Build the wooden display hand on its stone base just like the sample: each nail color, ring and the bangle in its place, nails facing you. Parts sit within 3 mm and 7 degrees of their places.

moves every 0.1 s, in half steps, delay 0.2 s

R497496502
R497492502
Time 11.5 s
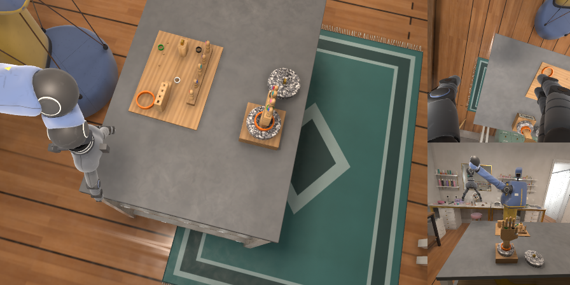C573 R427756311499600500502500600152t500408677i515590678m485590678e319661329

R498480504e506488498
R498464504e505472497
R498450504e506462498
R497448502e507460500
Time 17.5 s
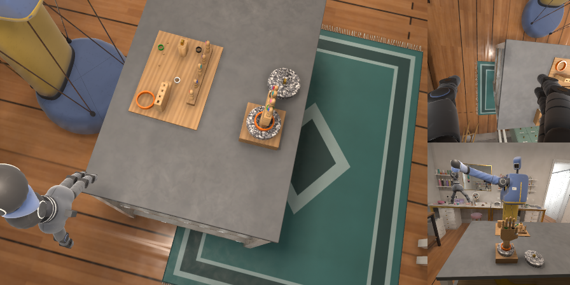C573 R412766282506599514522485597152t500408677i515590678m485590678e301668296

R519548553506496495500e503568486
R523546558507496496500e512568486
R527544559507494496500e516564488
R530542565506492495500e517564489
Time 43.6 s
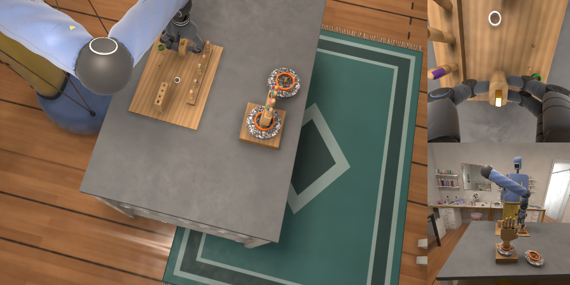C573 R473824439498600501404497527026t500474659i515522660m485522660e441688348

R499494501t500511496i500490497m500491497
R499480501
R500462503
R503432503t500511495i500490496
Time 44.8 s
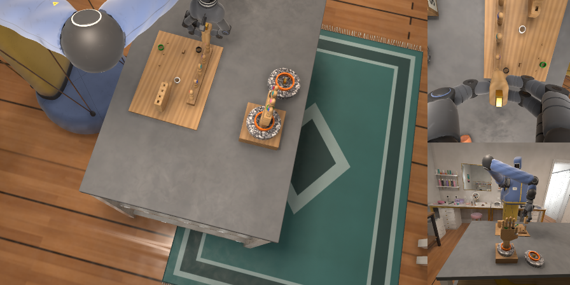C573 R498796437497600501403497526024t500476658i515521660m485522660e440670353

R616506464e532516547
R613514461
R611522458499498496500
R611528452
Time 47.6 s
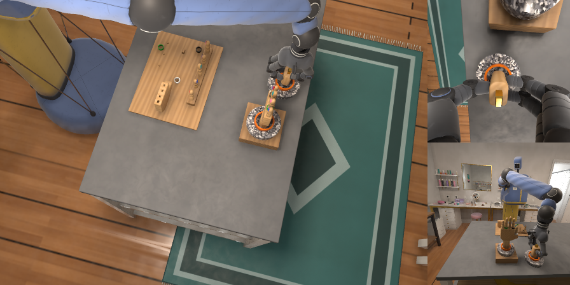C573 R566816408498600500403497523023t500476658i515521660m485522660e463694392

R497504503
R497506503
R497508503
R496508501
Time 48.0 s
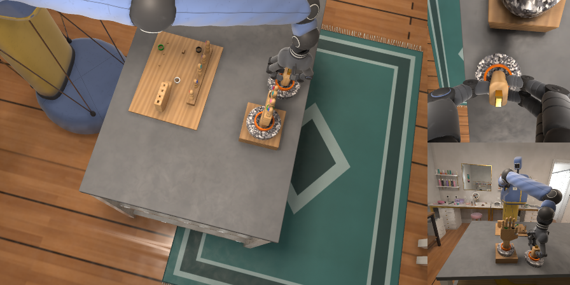C573 R566818408498600500403497523023t500476658i515521660m485522660e463695392

R496506501
R497506503
R497506503
hold
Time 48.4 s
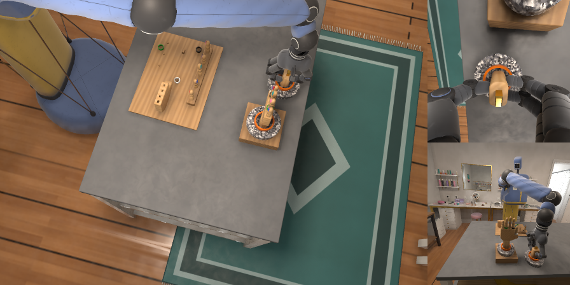C573 R566820408498600500403498523023t500476658i515521660m485522660e463697392

hold
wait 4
R496496501
hold
hold
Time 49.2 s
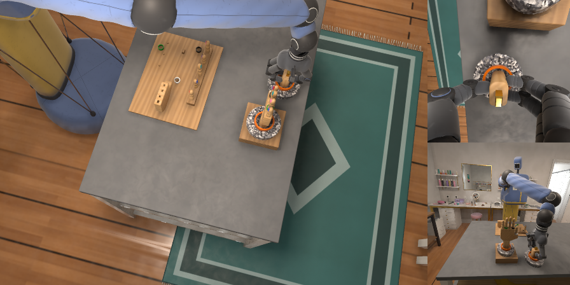C573 R566821408498600500403498523023t500476658i515521660m485522660e463698392

R496498501t500508497i500492496m500493497
Rt500503499i500497499m500497499
Rt500499500i500501500m500501500
Rt500498500i500502500m500502500
Rt500497500i500503500m500503500
Rt500496500i500504500m500504500
Rt500492501i500508500m500508500
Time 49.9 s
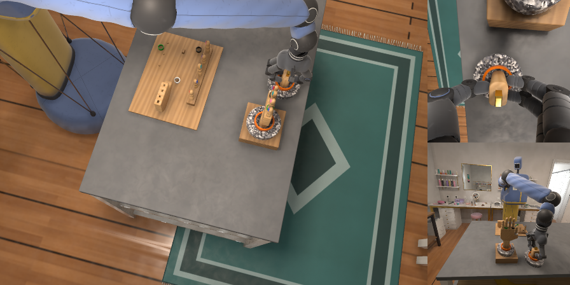C573 R566821408498600500403498523028t500473659i515523660m485523660e463697392

R497496503t500495500
Rt500498500
hold
R497494503
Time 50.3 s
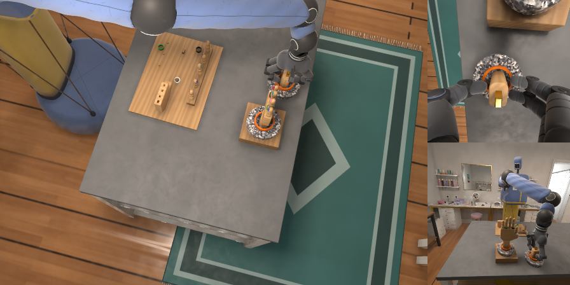C573 R566821407498600500403498523042t500467659i515530660m485531660e463698392

R497482503
R497464503
R496442501
R493426504500502500500t500501500i500499500m500499500
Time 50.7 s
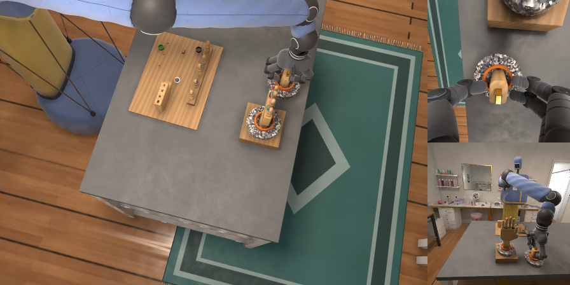C573 R566819408498600500403498523042t500467659i515531660m485532660e463697392

R475432517
R452450531
R425466542
R403476548e467464432
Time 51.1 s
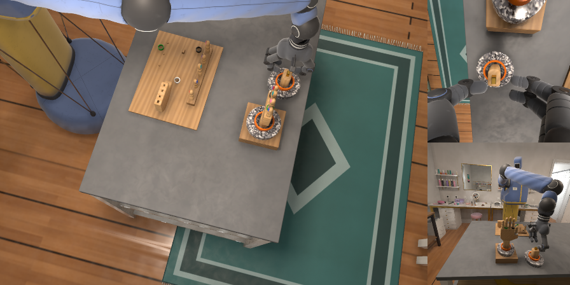C573 R563805410498600500403498524041t500468659i515531660m485531660e460687387

R388482546e465466432
R381486542
R377490532503502503500
R376496522
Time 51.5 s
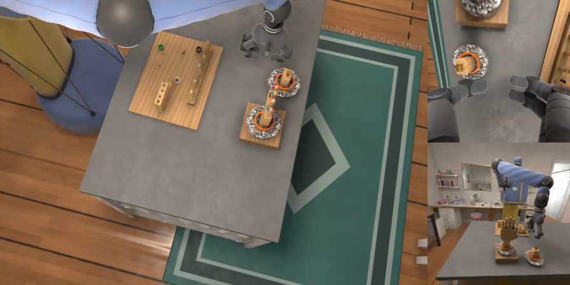C573 R541800419499600500403499524040t500468659i515530660m485531660e452676371

R375498509e458492433
R376498498
R376498483501502504500
R377502472
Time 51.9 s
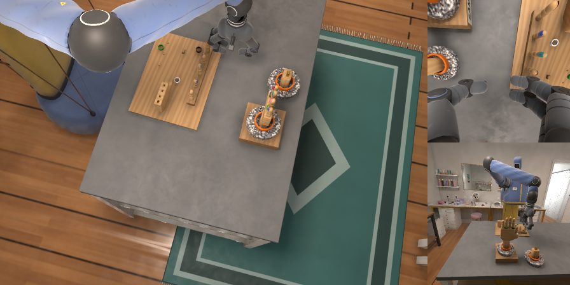C573 R517800422499600500403499525040t500468659i515530660m485531660e442673354

R381504460e439500428
R386504450
R392504442
R397508432500502503500
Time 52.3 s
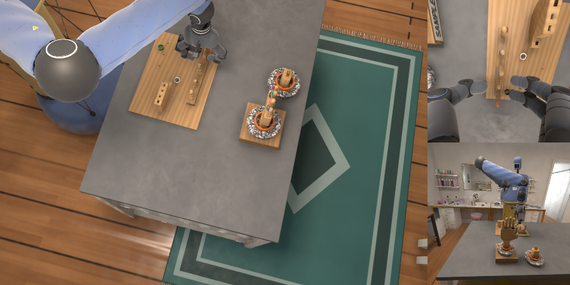C573 R488800415499600500403499526040t500468659i515530660m485531660e429672337

R407510425
R415510423e414512433
R434510431
R451508444
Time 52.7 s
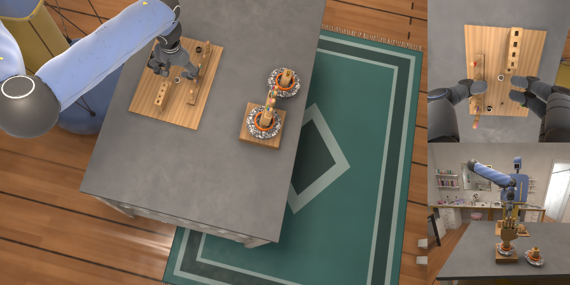C573 R466802399499600501404498527040t500468659i515530660m485531660e410674320

R468508462
R483506478
R492504491
hold
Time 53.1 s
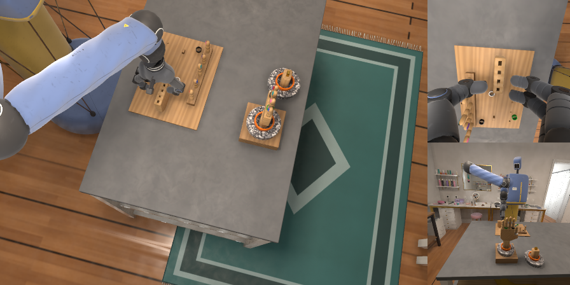C573 R457804387498600501404498527040t500468659i515530660m485531660e396677310

hold
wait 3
R501496501
hold
hold
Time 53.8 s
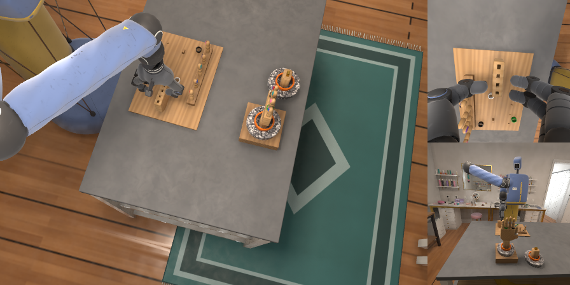C573 R456805386498600501404498527040t500468659i515530660m485531660e395677309

hold
R498514504500502500500
R498532504
R497548503e511526500
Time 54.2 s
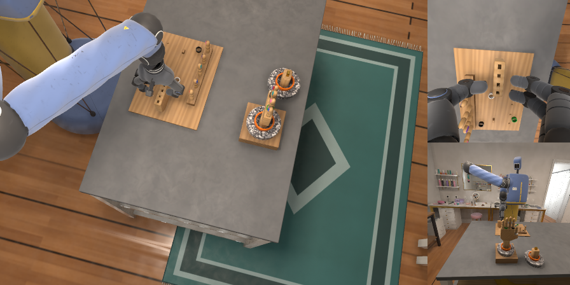C573 R457805386498600501404498527040t500468659i515530660m485531660e395677309

R497554503t500504500i500496500m500496500e511528500
R497546503t500505500i500495500m500495500e508528500
R499532501i500495500m500495500e504524499
R499522501t500503500i500495500m500495500e501518499
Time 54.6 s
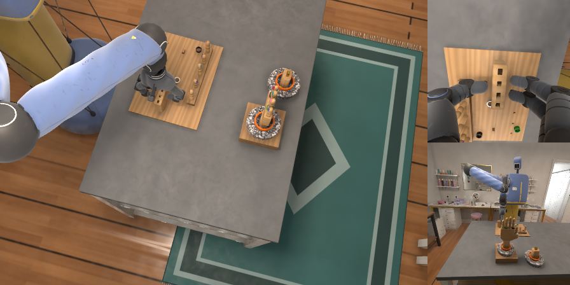C573 R456816387497600501404497527036t500470659i515528660m485529660e398682310

R497518503t500502500i500495500m500495500
Rt500503500i500495500m500495500
Rt500503500i500495500m500495500
Rt500504500i500495500m500495500
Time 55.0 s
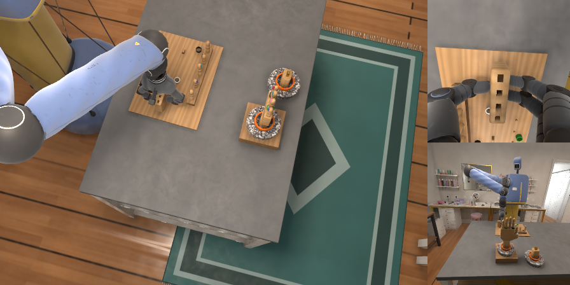C573 R456822387497600501404497527026t500474659i515522660m485523660e400685310

R500498503t500500499i500499500m500499500
Rt500504497i500497498m500497498
Rt500509495i500493496m500493496
Rt500513493i500490495m500490495
Rt500512494
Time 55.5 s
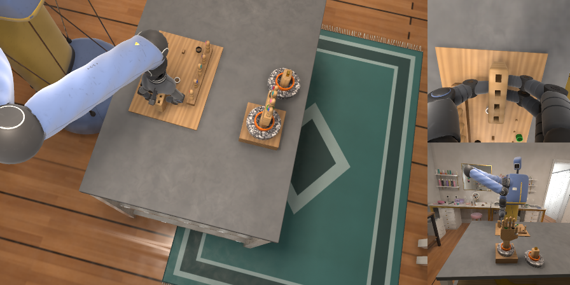C573 R456822387497600501404497527022t500475659i515520660m485520660e400686310

R497494503t500512494i500489495m500489495
R499480501m500489496
R500462503
R505436509
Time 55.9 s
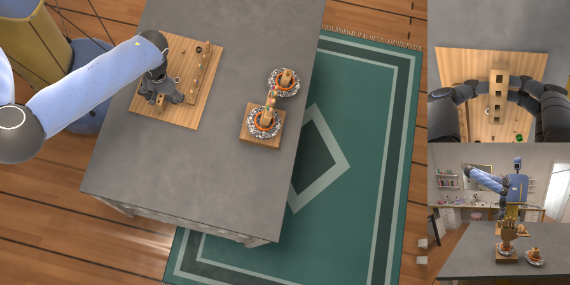C573 R456822387497600501404497527019t500477658i515519659m485519659e400686310

R513416518e498456507
R539410537e526450525
R564420555e552454545
R585436563499498501500e570462558
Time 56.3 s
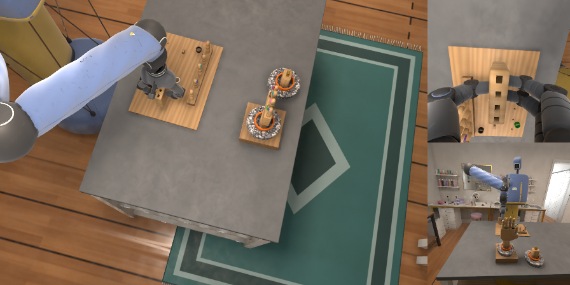C573 R458809388498600501404498527019t500477658i515519659m485519660e398679310

R597450561e574472563
R604460557e574478565
R607470551e572484570
R610474546501498499500e568494568
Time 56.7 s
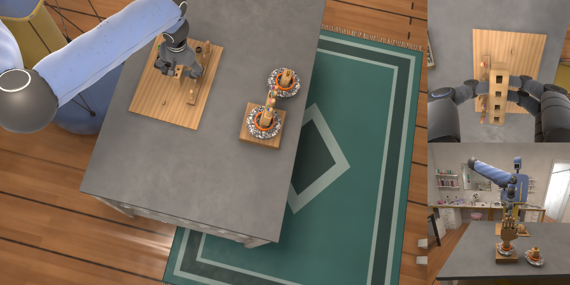C573 R476795400497600500404497527019t500477658i515519659m485519660e413670323

R613478540500498497500e565496571
R618484530
R619490523500498497500
R621494516
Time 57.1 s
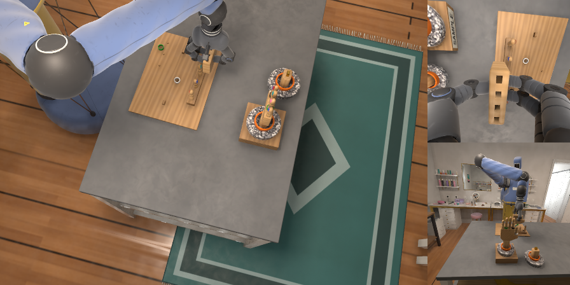C573 R501790410497600501403496526019t500477658i515519659m485519660e428666339

R620496509e562516582
R620500501497498497500e560516589
R619504494e560528592
R617508485e556536593
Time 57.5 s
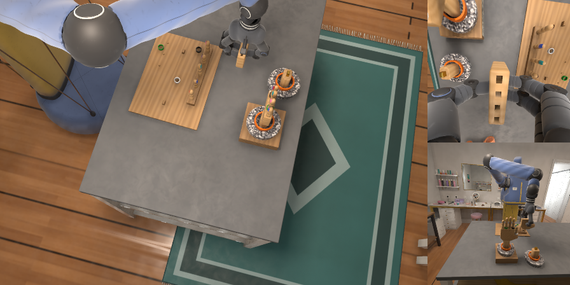C573 R528789414496600501403496525019t500477658i515519659m485519660e442668357

R608512479e553540596
R589514478499498496500
R567514479
R540514482t500512495m500489494
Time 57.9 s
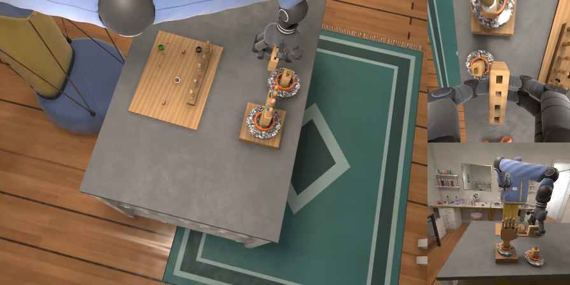C573 R554792412496600501403495524019t500477658i515519659m485519660e455674378

R520512490
R504508496
R499500499
R497496500
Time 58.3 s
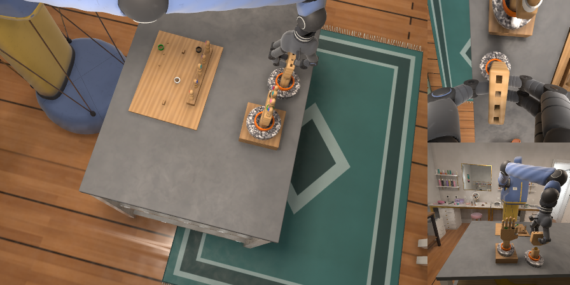C573 R565795408497600501403496523019t500477658i515519659m485518660e460681389

R497496503499500499500
hold
R499498501
R500500500
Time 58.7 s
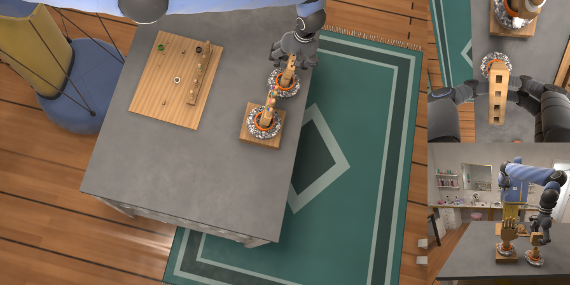C573 R565796408497600501403497523019t500477658i515519659m485518660e460681389

R501502501500500497500
R501504501
R500504500502500496500
R500504503
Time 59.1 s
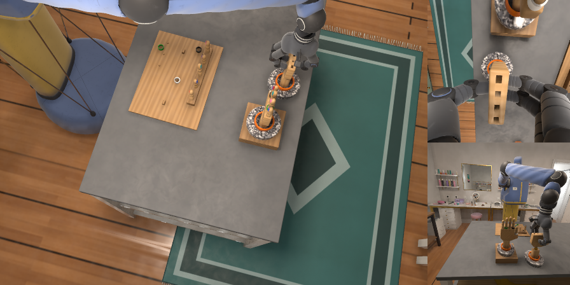C573 R566796408498600501403498523019t500477658i515519659m485518660e460681388

R497504503
R497504503
R497502503
R497504503
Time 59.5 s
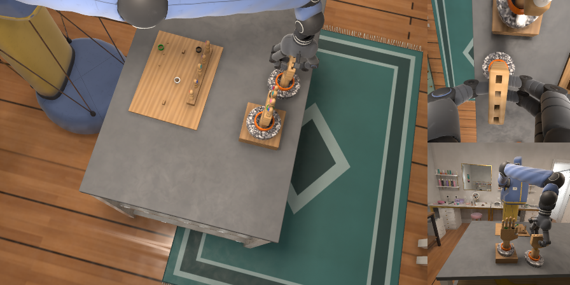C573 R566798408500600501403500523019t500477658i515518659m485518660e460682387

R496506501
R496506501
R497506503
R497506503
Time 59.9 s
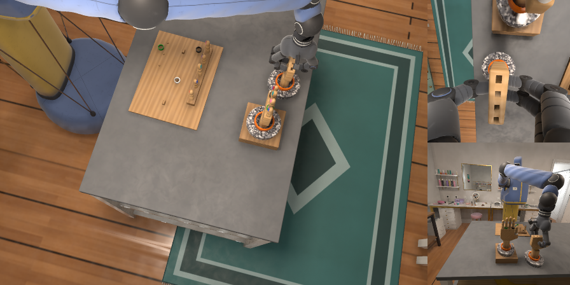C573 R566800408500600501403500523019t500477658i515518659m485518660e460683386

R499506501
R499506501
R497504503
R497500503
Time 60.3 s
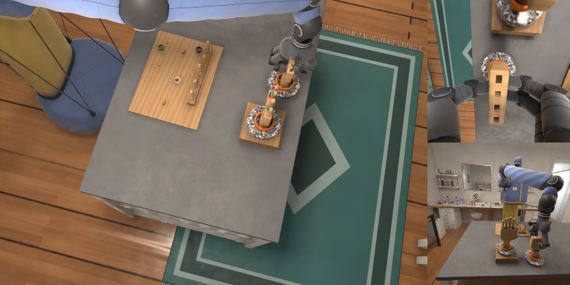C573 R566802408500600501403500523019t500477658i515518659m485518660e460685387

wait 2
Rt500506498i500495498m500494497
Rt500501500i500499500m500499500
Rt500499500i500501500m500501500
R497500503t500497500i500503500m500503500
Rt500496500i500504500m500504500
Rt500492501i500509500m500509500
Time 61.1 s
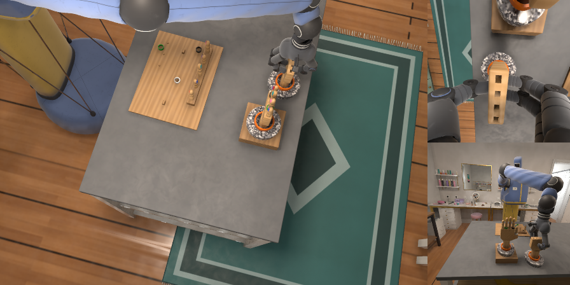C573 R566803408500600501403500523021t500476659i515519660m485519660e460685387

Rt500495500
Rt500498500
hold
hold
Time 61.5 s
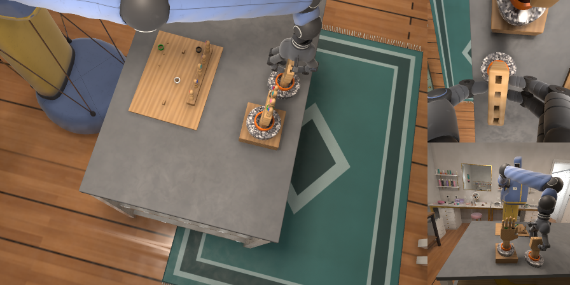C573 R566804408500600502403500523034t500469659i515526660m485526660e460686387

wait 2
R497488503
R497474503
R497450503
R496426501
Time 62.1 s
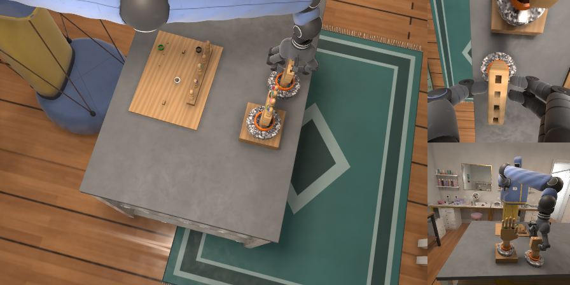C573 R566803408500600502403500523038t500469659i515529660m485529660e460685386

R479426506499498501500t500508500i500495500m500495500
R450448516500492503500
R417476522501486501500i500495500m500495500
R392498521503484503500t500499499i500499500m500499500e457470418
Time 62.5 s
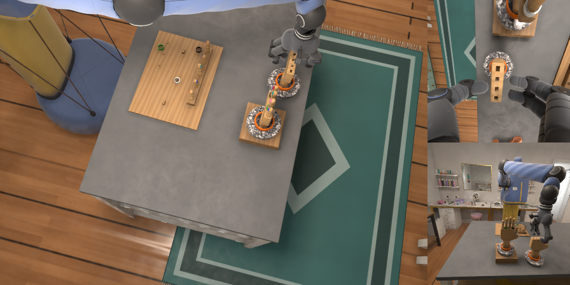C573 R565790408500600501403500522035t500471659i515528660m485528660e458676384

R379514516504482504500t500502498i500497499m500497499
R376524513503480506500t500498500i500499500m500499500
R375528506501480504500t500503499i500496499m500496499
R376532498504482504500t500500501i500499501m500499501
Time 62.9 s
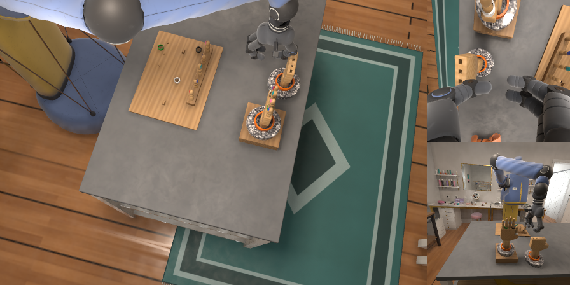C573 R543788412499600502401499511026t500476658i515524660m485524660e447668366

R377536491504482504500t500502500i500498500m500498500e451512423
R379538484504482504500t500500501i500501501m500501501e452512430
R386538480504482504500e453512437
R395538474504482504500e454518441
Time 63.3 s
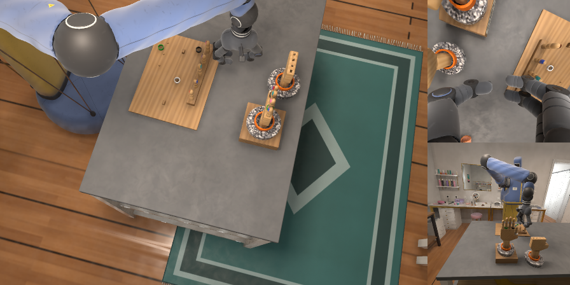C573 R516795411498600503400498496022t500477658i515521660m485521660e436668347

R411536474501484504500
R427532474501488504500
R450526481503492503500
R471518489501496501500
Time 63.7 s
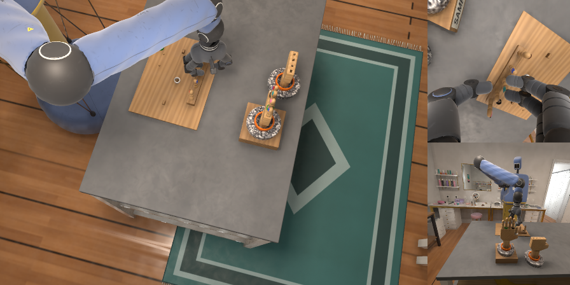C573 R494804405496600504402496483023t500477659i515522660m485522660e425670334

R485510495
hold
hold
hold
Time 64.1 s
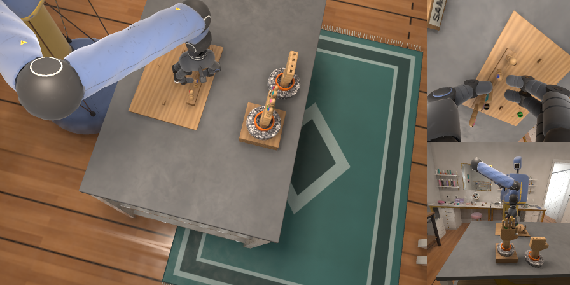C573 R486808402495600505402496479023t500477659i515522660m485522660e421673329

R499496501500498500500
hold
hold
R498508504
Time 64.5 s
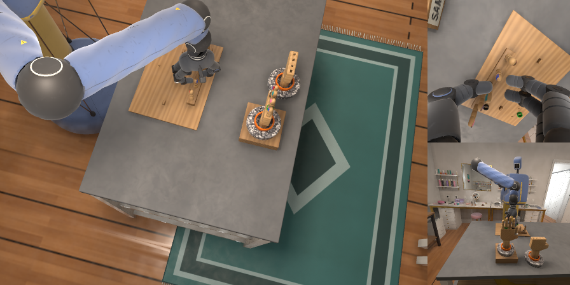C573 R486808402494600505402495479023t500477659i515522660m485522660e421673329

R500520503500502500500
R499528501
R499532501t500504500i500496500m500496500
R499528501t500505500i500495500m500495500
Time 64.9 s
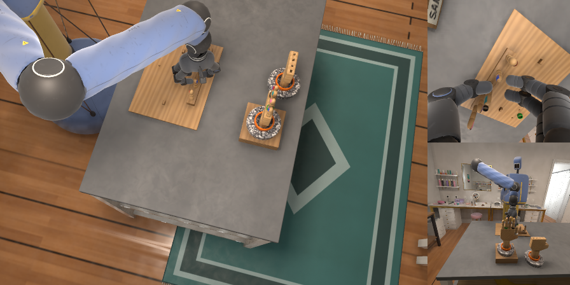C573 R486811402494600505402495479023t500477659i515522660m485522660e422675329

R499520501i500495500m500495500
R499514501t500503500i500495500m500495500
R499510501t500503500i500495500m500495500
R499506501t500503500i500495500m500495500
